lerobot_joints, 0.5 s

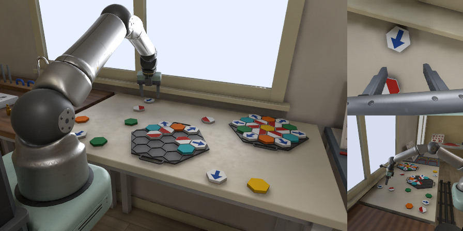R joints -6 58 6 61 -2 47 -10, 760 118 902, 24 9 -97, 33 -94 -1, 68. Torso joints 535. Base. Camera -302 -412 1295, 86 33 -39, 37 -93 3
{"j1.pos": -5.5, "j2.pos": 57.5, "j3.pos": 5.8, "j4.pos": 61.3, "j5.pos": -2.4, "j6.pos": 47.1, "j7.pos": -10.0, "grip.pos": 62, "t1.pos": 534.9, "forward.pos": 0.0, "left.pos": 0.0, "turn_left.pos": 0.0}

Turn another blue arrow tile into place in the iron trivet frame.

{"j1.pos": -7.5, "j2.pos": 68.0, "j3.pos": 6.5, "j4.pos": 42.7, "j5.pos": -2.7, "j6.pos": 52.3, "j7.pos": -11.5, "grip.pos": 62, "t1.pos": 535.0, "forward.pos": 0.0, "left.pos": 0.0, "turn_left.pos": 0.0}
